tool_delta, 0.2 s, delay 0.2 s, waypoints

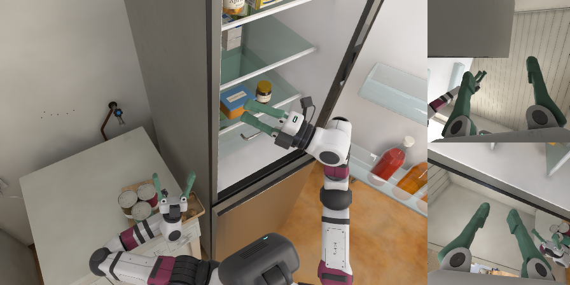R 87 515 491, -89 -11 44, -5 99 15, 36. L -119 779 466, 9 -88 47, -96 -21 -20, 100. Camera 1145, 0 79 61, 100 0 0

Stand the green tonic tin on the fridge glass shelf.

R507490489500500500500 L543528418489531506500
